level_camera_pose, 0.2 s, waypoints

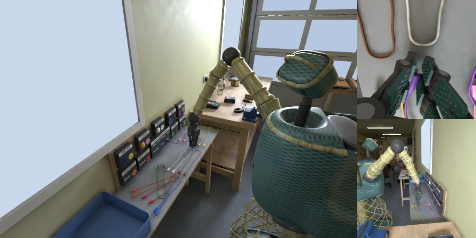R 93 908 1248, -3 100 -4, -68 1 74, 12. Base. Camera 942, -1 48 88, 100 2 0
R523727562497600496432501574012 B500500500

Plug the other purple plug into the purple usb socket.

R522722565497600497438501578000
